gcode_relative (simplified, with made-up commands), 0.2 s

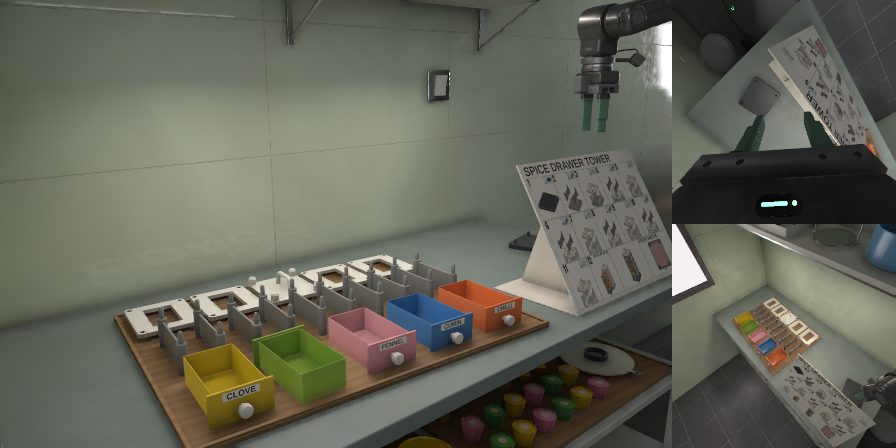R 472 -218 320, 0 1 -100, 60 80 1, 56. Base. Camera 1729 382 410, -61 -76 -24, -77 63 -3

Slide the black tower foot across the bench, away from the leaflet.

G91 G1 X-2.5 Y-33.9 Z-29.0 A-0.3 B-0.3 C-8.2 S56.2
